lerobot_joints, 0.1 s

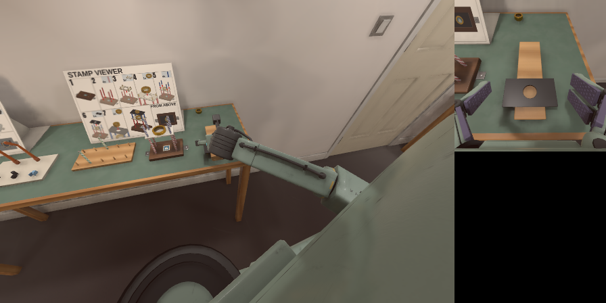R joints 111 90 -84 141 53 -65 -120, 632 -269 76, 71 -28 -65, -37 -93 0, 120. Torso joints 587. Base. Camera 221 -45 515, 56 -38 -74, -56 -83 0
{"j1.pos": 110.9, "j2.pos": 90.1, "j3.pos": -84.0, "j4.pos": 140.8, "j5.pos": 53.4, "j6.pos": -64.7, "j7.pos": -119.6, "grip.pos": 100, "t1.pos": 586.9, "forward.pos": 0.0, "left.pos": 0.0, "turn_left.pos": 0.0}

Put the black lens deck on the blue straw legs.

{"j1.pos": 110.5, "j2.pos": 89.6, "j3.pos": -85.1, "j4.pos": 140.4, "j5.pos": 52.2, "j6.pos": -64.7, "j7.pos": -119.4, "grip.pos": 100, "t1.pos": 586.6, "forward.pos": 0.1, "left.pos": 0.1, "turn_left.pos": 0.0}
